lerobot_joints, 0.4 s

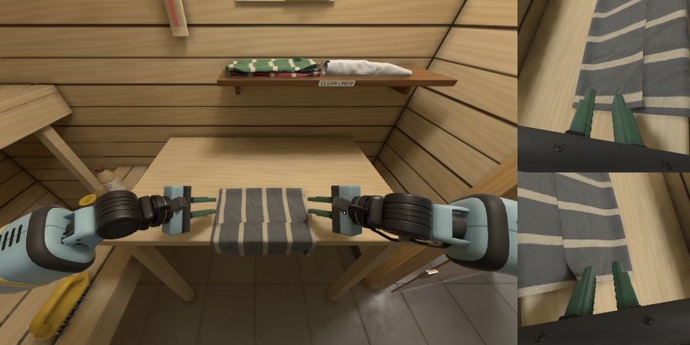R joints 106 63 -92 127 -136 36 -20, 518 -155 865, 58 55 -60, 72 -1 69, 22. L joints 76 57 -58 124 58 -41 136, 520 136 861, 52 -64 -56, -73 1 -69, 22. Torso joints 353. Base. Head 0 42. Camera 216 0 1261, 74 0 -67, 0 -100 0
{"right_j1.pos": 106.0, "right_j2.pos": 62.8, "right_j3.pos": -91.6, "right_j4.pos": 127.5, "right_j5.pos": -135.6, "right_j6.pos": 35.6, "right_j7.pos": -19.9, "right_grip.pos": 20, "left_j1.pos": 76.4, "left_j2.pos": 57.2, "left_j3.pos": -58.0, "left_j4.pos": 123.9, "left_j5.pos": 57.6, "left_j6.pos": -41.0, "left_j7.pos": 135.9, "left_grip.pos": 20, "t1.pos": 353.5, "forward.pos": 0.0, "left.pos": 0.0, "turn_left.pos": 0.0, "pan.pos": -0.1, "tilt.pos": 42.0}

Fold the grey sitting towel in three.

{"right_j1.pos": 107.1, "right_j2.pos": 65.0, "right_j3.pos": -91.5, "right_j4.pos": 129.2, "right_j5.pos": -133.6, "right_j6.pos": 35.6, "right_j7.pos": -21.2, "right_grip.pos": 20, "left_j1.pos": 77.6, "left_j2.pos": 59.9, "left_j3.pos": -58.5, "left_j4.pos": 125.7, "left_j5.pos": 59.1, "left_j6.pos": -40.4, "left_j7.pos": 136.3, "left_grip.pos": 20, "t1.pos": 352.9, "forward.pos": 0.1, "left.pos": 0.0, "turn_left.pos": 0.0, "pan.pos": -0.2, "tilt.pos": 41.9}
